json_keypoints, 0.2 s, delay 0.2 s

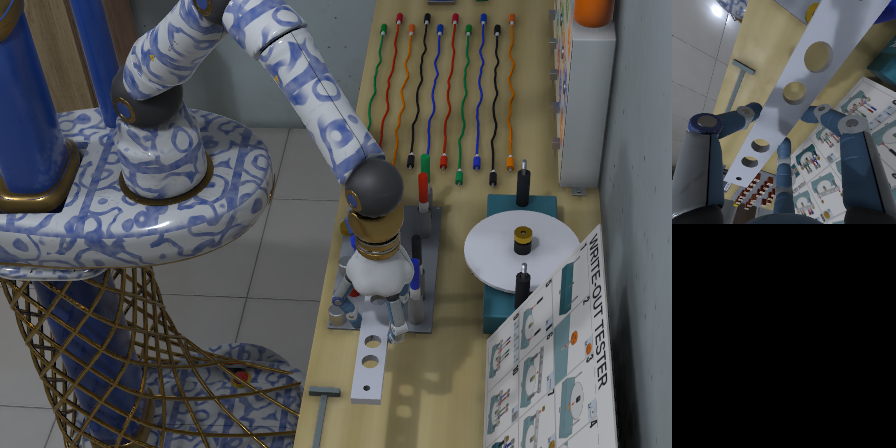R 442 -322 161, 0 0 -100, 100 -4 0, 46, tips 0 -36 147, 24 15 145, -25 14 145. Base. Camera 544 -1331 1302, -11 72 -68, 99 8 -7
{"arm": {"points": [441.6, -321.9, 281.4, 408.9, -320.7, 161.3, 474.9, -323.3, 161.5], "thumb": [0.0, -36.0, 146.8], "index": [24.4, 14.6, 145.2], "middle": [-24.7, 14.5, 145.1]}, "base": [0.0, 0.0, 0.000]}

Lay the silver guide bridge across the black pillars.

{"arm": {"points": [507.9, -245.5, 298.5, 482.9, -244.4, 178.4, 533.5, -246.8, 178.5], "thumb": [0.0, -19.9, 142.0], "index": [20.3, 3.7, 142.1], "middle": [-20.6, 3.6, 142.1]}}
